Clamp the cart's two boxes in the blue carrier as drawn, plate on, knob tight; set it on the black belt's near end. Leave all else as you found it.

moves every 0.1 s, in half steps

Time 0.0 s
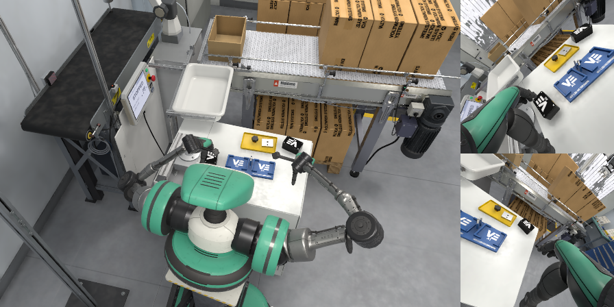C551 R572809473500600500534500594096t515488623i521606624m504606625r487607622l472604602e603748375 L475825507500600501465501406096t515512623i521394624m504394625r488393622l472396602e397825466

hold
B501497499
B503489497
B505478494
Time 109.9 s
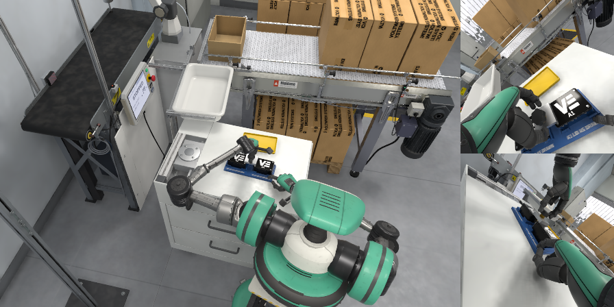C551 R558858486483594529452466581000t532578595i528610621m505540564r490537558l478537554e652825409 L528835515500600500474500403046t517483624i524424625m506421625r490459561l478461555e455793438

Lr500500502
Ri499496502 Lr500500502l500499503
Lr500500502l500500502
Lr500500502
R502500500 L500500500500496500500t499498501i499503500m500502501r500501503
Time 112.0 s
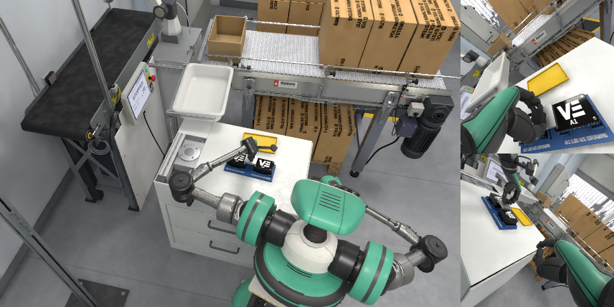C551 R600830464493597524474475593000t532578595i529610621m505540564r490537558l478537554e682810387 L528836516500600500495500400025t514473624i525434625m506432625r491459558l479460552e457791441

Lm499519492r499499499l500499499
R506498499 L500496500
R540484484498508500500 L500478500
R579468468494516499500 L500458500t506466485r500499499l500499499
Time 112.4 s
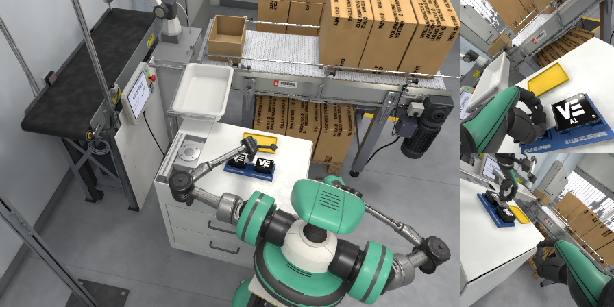C551 R605828462495597524477476594000t532578595i529610621m505540564r490537558l478537554e683809384 L527834517500600500495500400025t515473624i525434625m506432625r490459557l479459552e457791441

R597460458494520501500 L507440497
R600460455494520501500 L518432492
R600460457492522498500e529454414 L534436487
R601460459492522498500 L549442484
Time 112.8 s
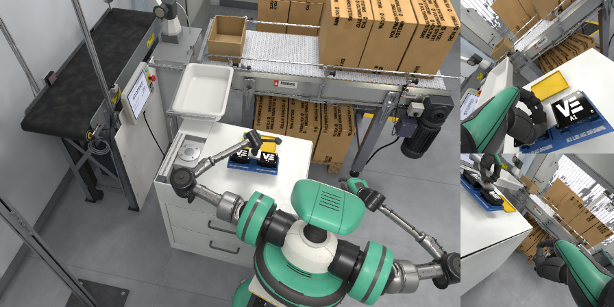C551 R626820454498598520492480598000t532578595i529610621m505540564r490537558l478537554e690801367 L532822515500600500495500400025t517473624i525434625m505433625r490458556l478458551e458789444

R601460459492520498500 L564448481
R602462457492520500500 L577452476500502500500
R602460457492522500500 L584452474t502466486i496518494m500517493r500499500
R602460457492522500500 L584452474500502502500e550450552
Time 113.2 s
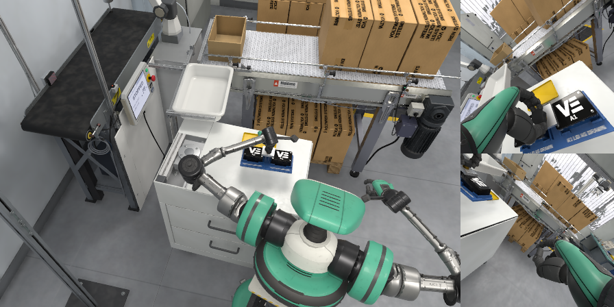C551 R647812445501599515507485599000t532578595i529610621m505540564r490537558l478537554e692792348 L548813510500600500494500400025t517473624i524433625m505433625r490457556l478458551e466782455

R599460459492520500500 L582452473e556446552
R599460459494520501500 L580454473500502500500e556446543
R599460459494522501500 L576458474t501466485
R600460457494522501500 L571458477
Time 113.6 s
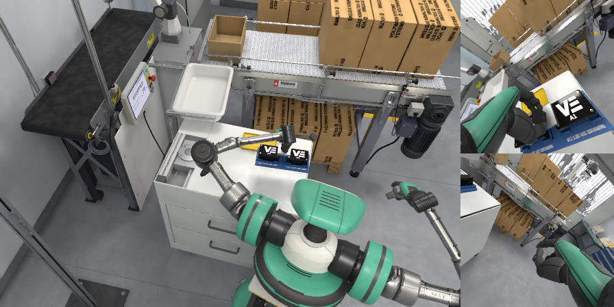C551 R668804437502600510522490597000t532578595i529610621m505540564r490537558l478537554e689786333 L565805505500600500493500400025t517473624i524433625m505433625r490457556l478458551e478771465

R600462457491520502500 L555466482
R599462459491520502500 L538476488
R597462458494520501500 L518486494
R596462458494522501500 L505492497
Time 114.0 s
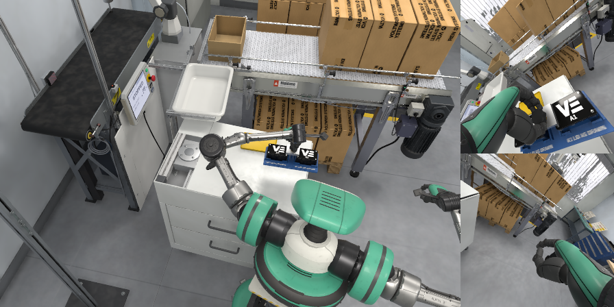C551 R689796428501600505536495593000t532578595i529610621m505540564r490537558l478537554e686783326 L572801503500600500493500400025t516473624i524433625m505433625r490457556l478458551e485766469

R591464461494520501500
R584466465494518501500 Lt500466486m500518492
R565476474496514501500
R543484481498510502500
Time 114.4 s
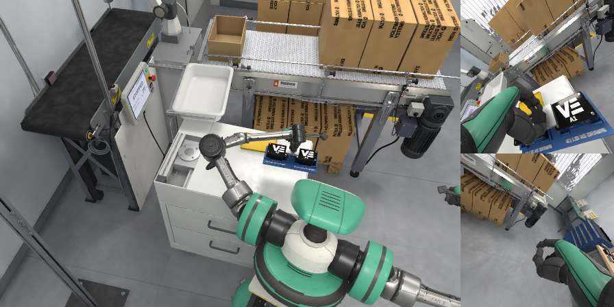C551 R705790422500600501547499588000t532578595i529610621m505540564r490537558l478537554e686783326 L572801503500600500493500400025t515473624i524434625m506432625r490457556l478458551e485766469

R521492490
hold
hold
hold
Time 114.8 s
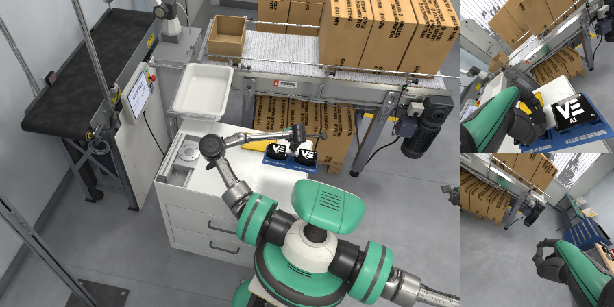C551 R706789421500600501548499588000t532578595i529610621m505540564r490537558l478537554e686783326 L572802503500600500493500400025t514473624i523434625m506432625r490457556l478458551e485766469

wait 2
R499498496 L500492498
hold
R501498496
hold
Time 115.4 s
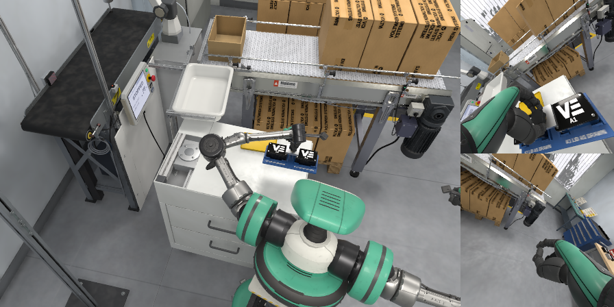C551 R706789421500600501548499588000t532578595i529610621m505540564r490537558l478537554e686783326 L572801503500600500493500400025t514473624i523434625m506432625r490457556l478458551e485766469

hold
L498494498
hold
B499504500
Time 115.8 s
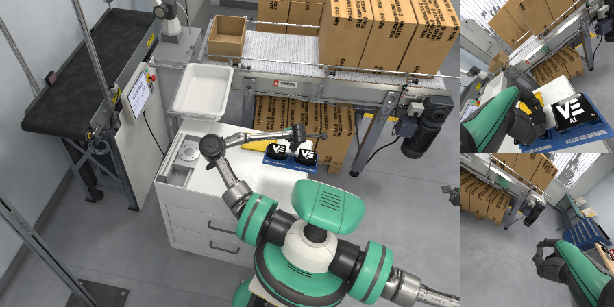C551 R706789421500600501548499588000t532578595i529610621m505540564r490537558l478537554e686783326 L572801503500600500493500400025t514473624i523434625m506432625r490457556l478458551e485766469

B498509501
B497515501
B496520502
B495525503
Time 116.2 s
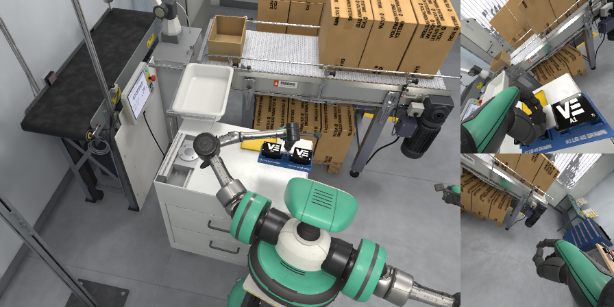C551 R700789424500600501547499588000t532578595i529610621m505540564r490537558l478537554e681783328 L564801505500600500493500400025t514473624i523434625m506432625r490457556l478458551e479766470

B495529503
B494533503
B492538504
B491542504
